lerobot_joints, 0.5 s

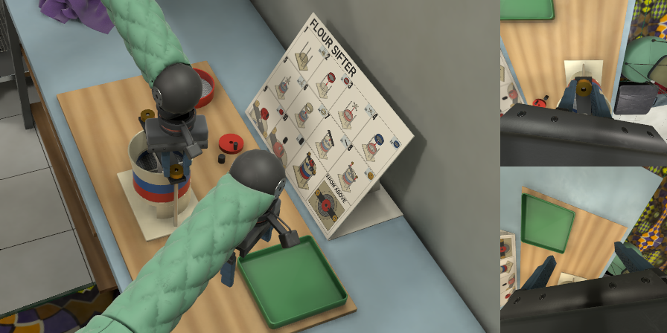R joints 103 28 -94 86 -79 93 91, 858 -54 216, -1 0 -100, -55 -84 0, 110. L joints 135 34 -135 110 121 -65 155, 722 162 196, 0 0 -100, -98 -18 0, 27. Torso joints 562. Base. Camera 779 -906 1369, 5 68 -73, 100 0 7
{"right_j1.pos": 102.9, "right_j2.pos": 27.6, "right_j3.pos": -93.8, "right_j4.pos": 86.1, "right_j5.pos": -78.9, "right_j6.pos": 92.8, "right_j7.pos": 91.5, "right_grip.pos": 100, "left_j1.pos": 135.1, "left_j2.pos": 33.8, "left_j3.pos": -135.1, "left_j4.pos": 110.5, "left_j5.pos": 120.8, "left_j6.pos": -65.1, "left_j7.pos": 155.5, "left_grip.pos": 25, "t1.pos": 561.7, "forward.pos": 0.0, "left.pos": 0.0, "turn_left.pos": 0.0}

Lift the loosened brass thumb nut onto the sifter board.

{"right_j1.pos": 102.9, "right_j2.pos": 27.6, "right_j3.pos": -93.8, "right_j4.pos": 86.1, "right_j5.pos": -78.9, "right_j6.pos": 92.7, "right_j7.pos": 91.5, "right_grip.pos": 100, "left_j1.pos": 134.1, "left_j2.pos": 34.5, "left_j3.pos": -133.8, "left_j4.pos": 110.5, "left_j5.pos": 120.0, "left_j6.pos": -66.1, "left_j7.pos": 145.4, "left_grip.pos": 35, "t1.pos": 562.6, "forward.pos": -0.2, "left.pos": 0.0, "turn_left.pos": 0.0}
